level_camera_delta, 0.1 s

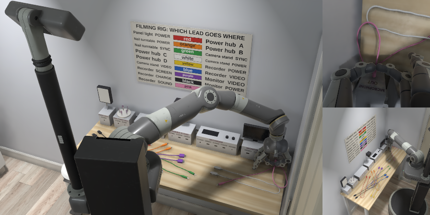R 493 1269 1208, 7 100 -6, -95 9 30, 0, tips 0 -13 159, 30 95 177, 0 8 161, -30 95 177. Base. Camera 1312, -3 59 81, 100 6 0

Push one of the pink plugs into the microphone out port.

R502498509500499500500t500509494i500500500m500485491r500500500
